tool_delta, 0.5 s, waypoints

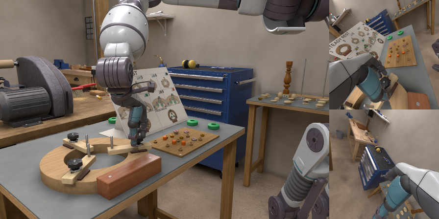R 532 -201 1515, 0 100 0, -5 0 100, 119, tips 21 -14 152, 30 130 154, 6 130 155. L -92 290 801, 0 100 1, -16 1 -99, 50, tips 21 -23 153, 33 -93 155, 9 -93 154. Base. Camera 373, 0 24 97, 100 0 0

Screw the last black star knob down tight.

R500501500t500500500m500500500 L501501500500499416487t500494500i500510500m500506500
